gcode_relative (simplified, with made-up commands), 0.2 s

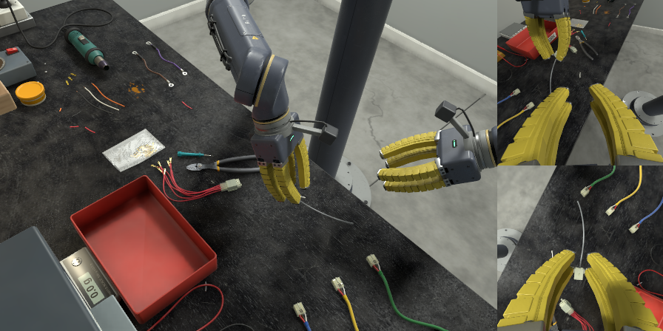R 791 18 101, 9 38 -92, 99 -11 5, 19. L 704 167 144, 8 -80 -60, -100 -10 0, 33. Camera 1269 90 720, -62 -21 -76, -37 93 4

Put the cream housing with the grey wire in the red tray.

T1 G91 G1 X23.1 Y-44.6 Z1.6 A0.5 B-2.4 C-7.6 S15.8
T2 G91 G1 X0.0 Y0.0 Z0.0 A0.0 B0.0 C0.0 S32.1
